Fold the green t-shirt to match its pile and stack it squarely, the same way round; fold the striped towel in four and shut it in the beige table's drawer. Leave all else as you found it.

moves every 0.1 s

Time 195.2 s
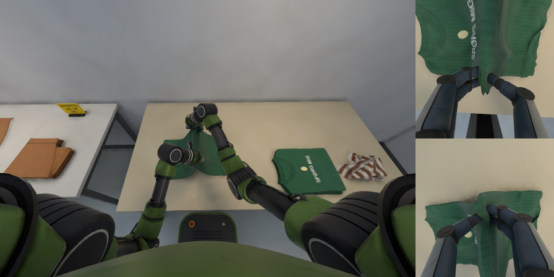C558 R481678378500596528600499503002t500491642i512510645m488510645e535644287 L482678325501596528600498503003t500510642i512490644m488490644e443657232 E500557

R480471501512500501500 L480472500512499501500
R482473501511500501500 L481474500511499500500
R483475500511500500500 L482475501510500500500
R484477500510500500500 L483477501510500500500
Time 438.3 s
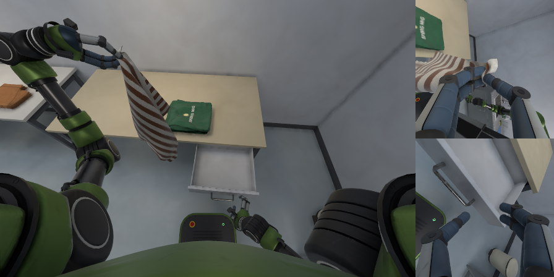C558 R542717280507571570556439556052t500465645i512534647m488534646e603630195 L431562361583548529554418480000t500505642i512493644m488495643e402620305 E500557

B502521499
B503526498
B503531497
B503535497
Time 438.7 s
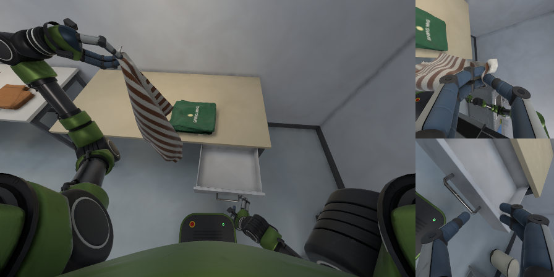C558 R542717280507571570556439556052t500465645i512534647m488534646e603630195 L431562361583547529554418480000t500505642i512493644m488495643e403619305 E500557

B503539497
B504543497
B505547496
B505551496
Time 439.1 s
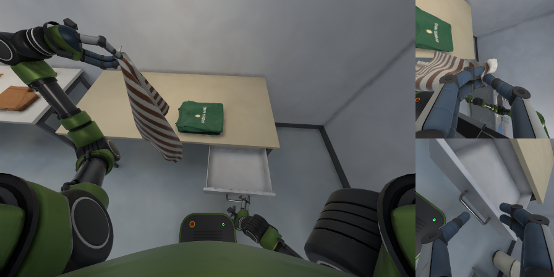C558 R542717280507571570556439556052t500465645i512534647m488534646e603630196 L431562361583547529554418480000t500505642i512493644m488495643e403620306 E500557

B505554496
B506558495
B506560495
B507563495
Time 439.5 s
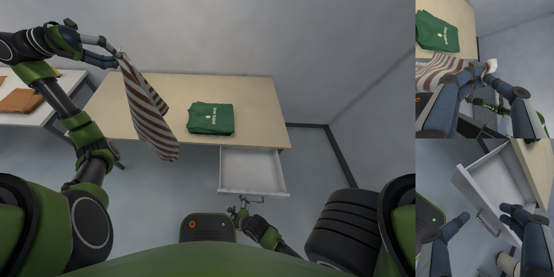C558 R542717280507571570556439556052t500465645i512534647m488534646e604630195 L431562361583547529554418480000t500505642i512493644m488495643e403619305 E500557

B507565495
B507568494
B506569494
B507571494
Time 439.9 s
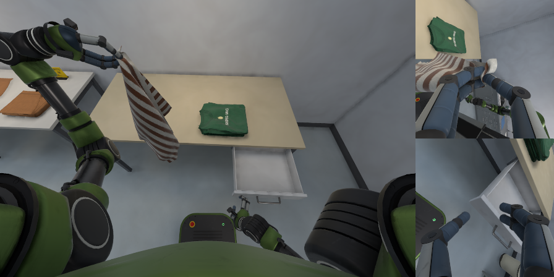C558 R542717280507571570556439556052t500465645i512534647m488534646e604630195 L431562361583547529554418480000t500505642i512493644m488495643e403619305 E500557

B507572495
B507573494
B507573494
B508574494
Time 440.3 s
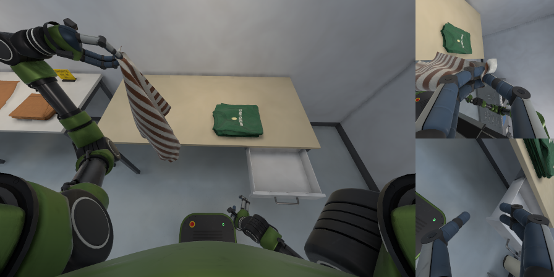C558 R543717280507571570556439556052t500465645i512534647m488534646e604630195 L431562361583547529554418480000t500505642i512493644m488495643e404619305 E500557

B508574494
B508573494
B507572494
B507572495
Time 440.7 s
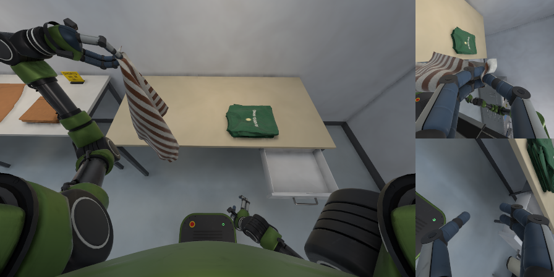C558 R543717280507571570556439556052t500465645i512534647m488534646e604630195 L431562361583547529554418480000t500505642i512493645m488495643e404619305 E500557

B507571495
B507569495
B506566494
B506564494
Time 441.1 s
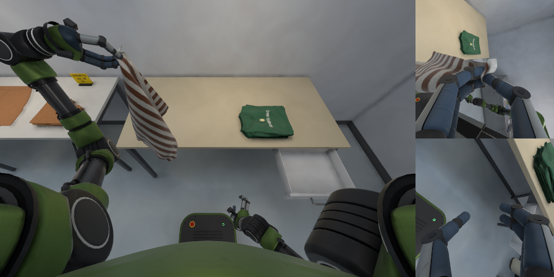C558 R543717280507571570556439556052t500465645i512534647m488534646e605630195 L431562361583547529553418480000t500505642i512493645m488495643e404619305 E500557

B506562495
B506559495
B506556496
B506553496
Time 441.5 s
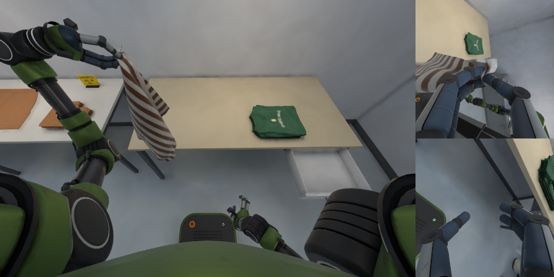C558 R543717280507571570556439556052t500465645i512534647m488534646e605630195 L431562361583547529553418480000t500505642i512493645m488495643e404619305 E500557

B505550496
B504545496
B504541497
B504537497
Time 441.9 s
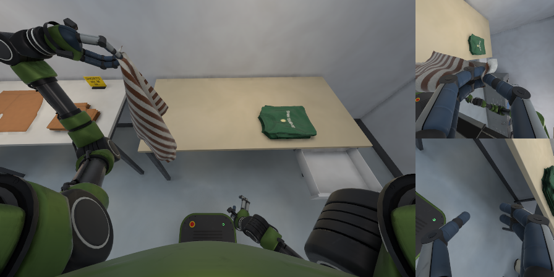C558 R543717280507571570556439556052t500465645i512534647m488534646e605630195 L431562361583547529553418480000t500505642i512493645m488495643e404619305 E500557

B503534497
B503529497
B502524498
B502519499
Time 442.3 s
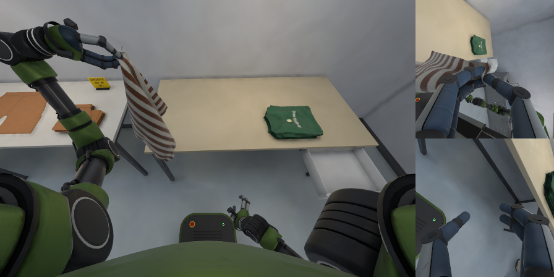C558 R543717280507571570556439556052t500465645i512534647m488534646e605630195 L431562361583547529553418480000t500505642i512493645m488495643e404619305 E500557

B501515499
B501510499
B501505499
hold
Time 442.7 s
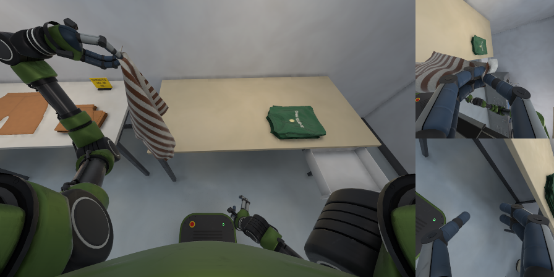C558 R543717280507571570556439556052t500465645i512534647m488534646e605630195 L431562361583547529553418480000t500505642i512493645m488495643e404619305 E500557

hold
hold
hold
hold
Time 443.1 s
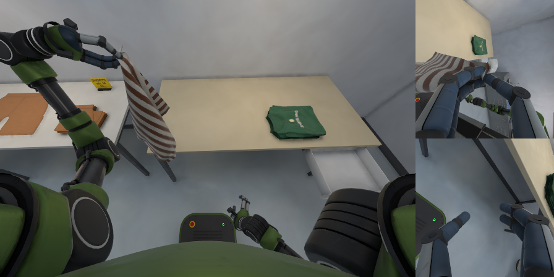C558 R542717280507571570556439556052t500465645i512534647m488534646e604630195 L431562361583547529554418480000t500505642i512493645m488495643e403619305 E500557

hold
hold
hold
hold
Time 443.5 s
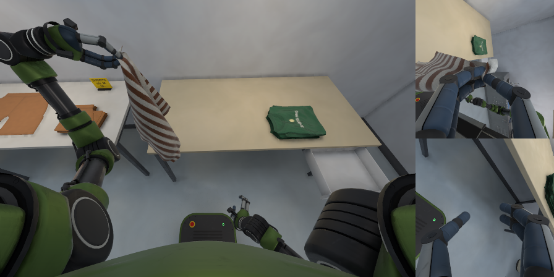C558 R543717280507571570556439556052t500465645i512534647m488534646e604630195 L431562361583547529554418480000t500505642i512493645m488495643e404619305 E500557

hold
hold
hold
R501498501497505501500 L504501497500501500500
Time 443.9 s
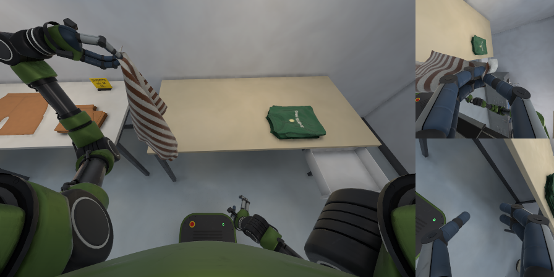C558 R543717280507571570556439556052t500465645i512534647m488534646e604630195 L431562361583547529554418480000t500505642i512493645m488495643e403619305 E500557

R502497504494509503500 L508504496
R502496507492514504500 L511506494500502500500
R503496507491515504500 L512507494500502500500
R503496508491516504500 L514508493500503500500
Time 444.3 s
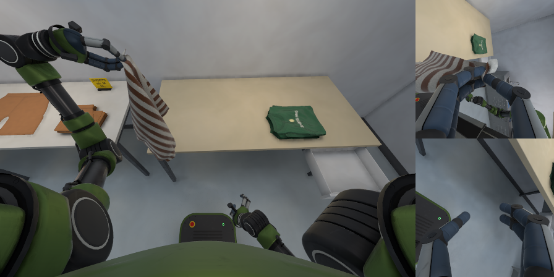C558 R543716281513576563565445553052t500465645i512534647m488534646e593632189 L434564360584547528553418479000t500505642i512493645m488495643e405621305 E500557

R504495509490517505500 L516509493500503500500
R505494511490517505500 L517509493500503500500
R505494511489518506500 L518510492500503500500
R505494511489518505500 L518511492500504500500
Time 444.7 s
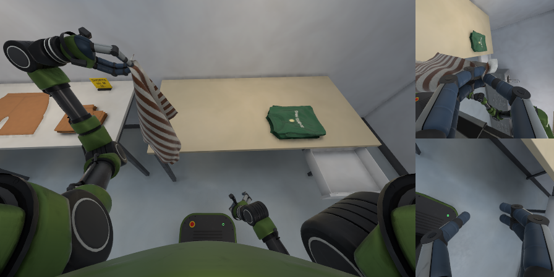C558 R545714284520584551577455545052t500465645i512534647m488534646e579636187 L439567358585547525552418478000t500505642i512493645m488495643e409625304 E500557

R505494512489518506500t500499500i500501500m500501500 L519511491500504500500
R506493514488518506500 L520512491500504500500
R506493515488518506500 L521512491500504500500
R507492516488519506500 L522512491500504500500
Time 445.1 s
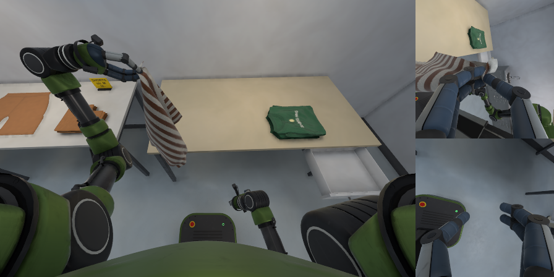C558 R547713289523591535588466533053t500464645i512535647m488535646e567642192 L445571355586547521551418476000t500505642i512493645m488495643e413629302 E500557

R506492516488519506500 L522512491500504500500
R507491517487519507500 L523513490500505500500
R507490519487519507500m500501500 L523513490500505500500
R507489520487519508500 L523514490500505500500
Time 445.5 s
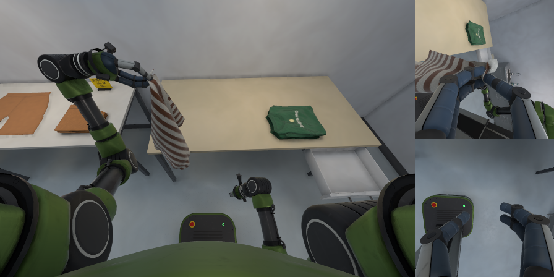C558 R548710294521596516596476517054t500464645i512535647m488535646e559649202 L453576352587547517550418473000t500505642i512493645m488495643e418632300 E500557

R507488521487519508500 L524514490500504500500
R507487523487518508500 L524514489500504500500
R507486524487518508500t500499500i500501500 L524514489500505500500
R507486526486518508500 L524514489500505500500
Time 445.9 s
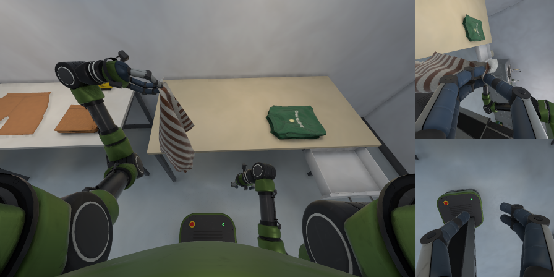C558 R550706301514599498599486499054t500464645i512535647m488535646e554654216 L460581349587547512549418471000t500505642i512493645m488495643e423636298 E500557

R507485527486518508500 L524514490500505500500
R506484528486518509500 L524514490500504500500
R506483529487517509500 L523514490500504500500
R505483530487517509500 L523514490501504500500
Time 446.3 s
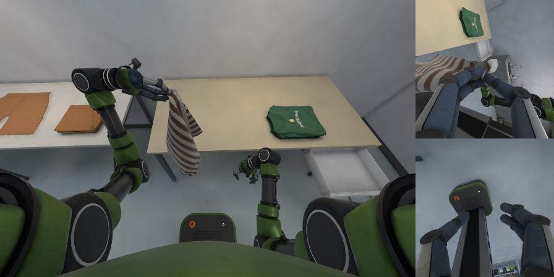C558 R552701310501598480598494480055t500463645i512535647m488535646e555657233 L468586346588547508547418468000t500505642i512493645m488495643e428640294 E500557

R505482530487516509500i500501500m500501500 L523514489500505500500
R505482531487516510500 L523513490500505500500
R504482531487516510500 L522513490500505500500
R504482531487516510500 L521513490500504500500
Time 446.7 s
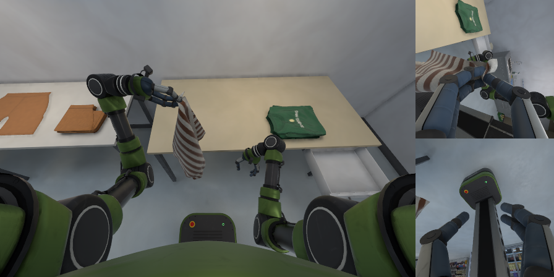C558 R553695320486593466593500462055t500463645i512536647m488536646e558658249 L475590343588547503545418466000t500505642i512493645m488495643e433643291 E500557

R503482531488515510500t500499500 L521513490500504500500
R502482530488514510500 L520512490500504500500
R501482529488514511500 L520512491500504500500
R500483529488513511500 L519511492500504500500
